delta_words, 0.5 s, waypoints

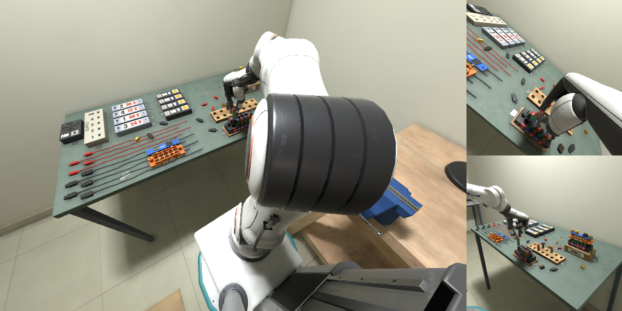R 3 434 595, -2 100 3, -61 -4 79, 5, tips 21 47 176, 23 81 179, 9 64 89, -14 60 80, -31 60 73. Base. Camera 589, 0 80 60, 100 0 0

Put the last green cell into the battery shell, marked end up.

R down 39 near 1 tipaway 0 close 5t501510497i502490497m500499500r500500500l501499500 B500500500
